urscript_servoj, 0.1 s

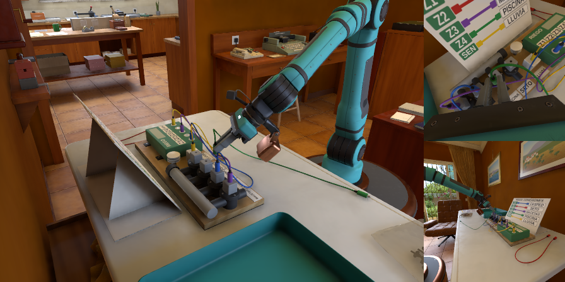R joints -29 5 109 -49 41 -106, 756 265 146, 69 -18 -70, -24 -97 1, 12. Camera 980 999 558, -24 -86 -46, -96 27 -1
servoj([-0.5124, 0.0904, 1.8999, -0.8544, 0.7117, -1.8441])
rq_move(227)

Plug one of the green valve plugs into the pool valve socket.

servoj([-0.4887, 0.1181, 1.8770, -0.8525, 0.6922, -1.8600])
rq_move(254)
